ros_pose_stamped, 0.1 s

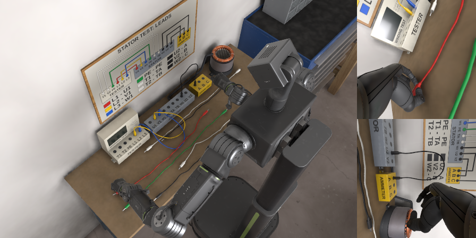R 424 -222 1002, 39 -66 -64, 92 31 24, 13, tips 14 22 90, 14 58 92, 6 37 62, -8 34 56, -18 32 50. L 398 484 850, 11 29 -95, -94 34 0, 1, tips 17 -29 90, 16 -48 91, 5 -38 52, -8 -36 47, -18 -35 42. Base. Camera -180 704 2383, 37 -38 -85, -72 -70 1
right_pose: {position: {x: 0.4243, y: -0.2218, z: 1.0023}, orientation: {x: 0.567, y: 0.708, z: -0.147, w: 0.395}}
right_gripper: {position: 0.0130}
right_thumb: {thumb_x: 0.0140, thumb_y: 0.0215, thumb_z: 0.0902}
right_index: {index_x: 0.0142, index_y: 0.0576, index_z: 0.0916}
right_middle: {middle_x: 0.0055, middle_y: 0.0368, middle_z: 0.0623}
right_ring: {ring_x: -0.0085, ring_y: 0.0339, ring_z: 0.0556}
right_little: {little_x: -0.0182, little_y: 0.0325, little_z: 0.0498}
left_pose: {position: {x: 0.3983, y: 0.4835, z: 0.8503}, orientation: {x: -0.566, y: 0.809, z: 0.091, w: 0.130}}
left_gripper: {position: 0.0009}
left_thumb: {thumb_x: 0.0168, thumb_y: -0.0293, thumb_z: 0.0900}
left_index: {index_x: 0.0165, index_y: -0.0480, index_z: 0.0914}
left_middle: {middle_x: 0.0053, middle_y: -0.0376, middle_z: 0.0523}
left_ring: {ring_x: -0.0085, ring_y: -0.0361, ring_z: 0.0465}
left_little: {little_x: -0.0183, little_y: -0.0350, little_z: 0.0424}
base: {forward: 0.0000, left: 0.0000, turn_left: 0.000}

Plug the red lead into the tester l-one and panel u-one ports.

right_pose: {position: {x: 0.4026, y: -0.1942, z: 0.9741}, orientation: {x: 0.506, y: 0.776, z: -0.190, w: 0.325}}
right_gripper: {position: 0.0132}
right_thumb: {thumb_x: 0.0140, thumb_y: 0.0212, thumb_z: 0.0905}
right_index: {index_x: 0.0148, index_y: 0.0575, index_z: 0.0914}
right_middle: {middle_x: 0.0055, middle_y: 0.0371, middle_z: 0.0616}
right_ring: {ring_x: -0.0085, ring_y: 0.0339, ring_z: 0.0557}
right_little: {little_x: -0.0180, little_y: 0.0325, little_z: 0.0497}
left_pose: {position: {x: 0.3982, y: 0.4834, z: 0.8505}, orientation: {x: -0.565, y: 0.809, z: 0.091, w: 0.131}}
left_gripper: {position: 0.0000}
left_thumb: {thumb_x: 0.0183, thumb_y: -0.0413, thumb_z: 0.0839}
left_index: {index_x: 0.0177, index_y: -0.0362, index_z: 0.0838}
left_middle: {middle_x: 0.0053, middle_y: -0.0376, middle_z: 0.0522}
left_ring: {ring_x: -0.0086, ring_y: -0.0359, ring_z: 0.0467}
left_little: {little_x: -0.0180, little_y: -0.0350, little_z: 0.0425}
base: {forward: -0.0001, left: 0.0001, turn_left: 0.000}
